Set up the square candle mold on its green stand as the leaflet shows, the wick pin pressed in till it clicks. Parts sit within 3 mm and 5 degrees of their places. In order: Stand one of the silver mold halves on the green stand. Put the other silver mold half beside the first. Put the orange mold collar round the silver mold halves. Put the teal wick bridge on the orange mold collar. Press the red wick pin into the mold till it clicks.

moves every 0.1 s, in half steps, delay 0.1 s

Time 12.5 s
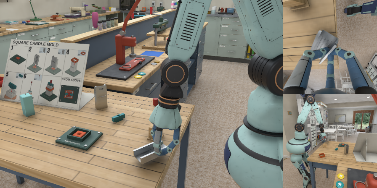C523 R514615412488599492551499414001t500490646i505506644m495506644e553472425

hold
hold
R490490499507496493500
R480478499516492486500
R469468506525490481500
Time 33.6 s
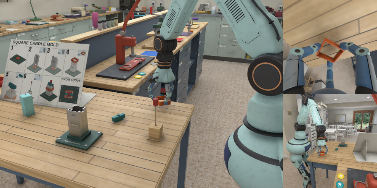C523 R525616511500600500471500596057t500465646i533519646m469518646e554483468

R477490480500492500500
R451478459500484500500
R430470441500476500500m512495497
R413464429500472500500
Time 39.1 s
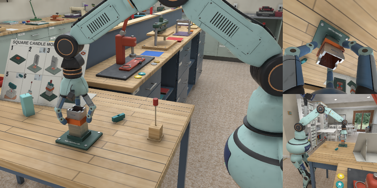C523 R444602445499600501407499537075t500455646i540523646m461523647e522499435

R505414505500508500500t500511501i490494500m510494500
R514408514500514498500t500512500i490494500m510494500
R536444542498520498500t500513500i490494500m511494500
R559492567498526500500t500506500i491495500m505497500
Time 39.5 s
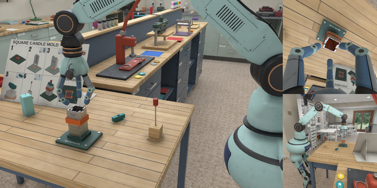C523 R448585450499600500411499546050t500468647i529517646m471517647e529491437

R568528577500528500500t500505500i496498500m505497500
R570548577500528498500t500501500m501499500
R566556574500528498500t500508497i492496497m510494496
R564558574500528500500t500501500i499500500m502499500
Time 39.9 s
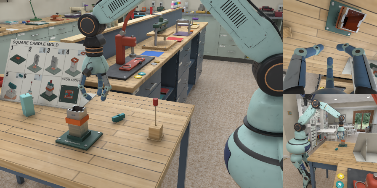C523 R463594466500600500423500564038t500473646i524514646m476514646e535487444

R563560570500528500500t500508497i490494496m510494496
R556564563500526498500t500498501i502501501m498501501
R540562544500518498500
R521552523502510500500m495503502
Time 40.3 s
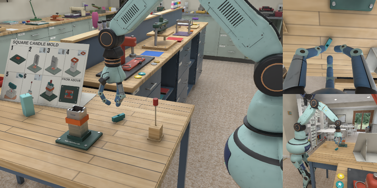C523 R475608480500600499437501577032t500475646i521512645m480512645e535489451

R507530509502504500500t500498501i502501501
hold
hold
hold
hold
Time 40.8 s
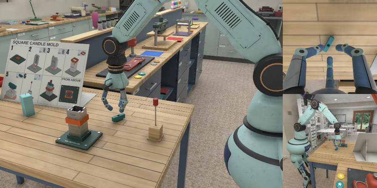C523 R476612481500600500438500578037t500473647i523513646m477513646e534490452

R501510496500494500500
R501520494500490500500
R501528496500492500500
R500530498
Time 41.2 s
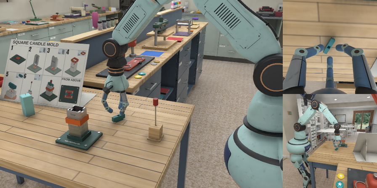C523 R476615480500600500434500575037t500473647i523513646m477513646e533492453

R500526500
R500520500
R500510500
hold
